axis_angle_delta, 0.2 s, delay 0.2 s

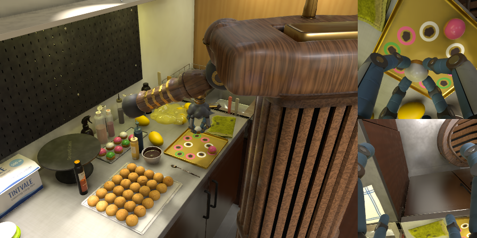R 427 -359 230, 0 0 -100, 4 100 0, 195, tips 0 -110 179, 109 0 179, 0 109 179, -109 0 179. L 560 223 111, 6 0 -100, -74 -67 -5, 38, tips 0 28 179, 31 0 178, 0 -30 179, -28 0 178. Base. Camera -859 525 1035, 85 -11 -51, -14 -99 0

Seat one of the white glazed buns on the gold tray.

right position: 0.0 -0.1 0.0; rotation: 0.94 -0.35 0.01 0.1; thumb: 0.0 0.0 0.0; index: 0.0 0.0 0.0; middle: 0.0 0.0 0.0; ring: 0.0 0.0 0.0
left position: -2.5 -6.0 -5.7; rotation: -0.04 0.01 1.00 5.9; gripper: 2.3; thumb: 0.0 -0.4 -0.2; index: -0.6 0.0 -0.3; middle: 0.0 0.5 -0.2; ring: 0.4 0.0 -0.2
base: 0.0 0.0 0.0
